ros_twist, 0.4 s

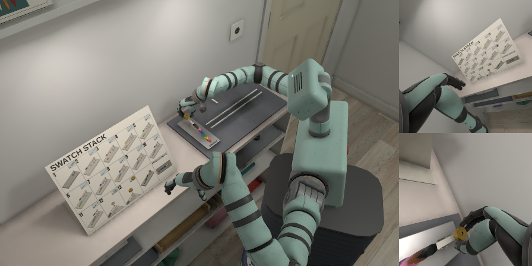R 602 -179 72, 0 0 -100, 100 -3 0, 25, tips 9 20 104, 21 58 105, 6 58 106. L 420 356 329, 0 0 -100, -100 0 0, 81, tips 13 10 103, 18 -89 104, 3 -90 105. Base. Camera 235 859 1184, 19 -64 -75, -96 -29 0

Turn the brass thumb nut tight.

right_twist: {linear: {x: -0.001, y: 0.000, z: -0.001}, angular: {x: 0.00, y: 0.00, z: 0.01}}
right_gripper: {position: 0.032}
right_thumb: {thumb_x: 0.002, thumb_y: 0.001, thumb_z: 0.000}
right_index: {index_x: -0.003, index_y: -0.001, index_z: 0.000}
right_middle: {middle_x: 0.000, middle_y: 0.000, middle_z: 0.000}
left_twist: {linear: {x: 0.000, y: 0.000, z: 0.000}, angular: {x: 0.00, y: 0.00, z: 0.00}}
left_gripper: {position: 0.081}
left_thumb: {thumb_x: 0.000, thumb_y: 0.000, thumb_z: 0.000}
left_index: {index_x: 0.000, index_y: 0.000, index_z: 0.000}
left_middle: {middle_x: 0.000, middle_y: 0.000, middle_z: 0.000}
cmd_vel: {linear: {x: 0.000, y: 0.000}, angular: {z: 0.000}}
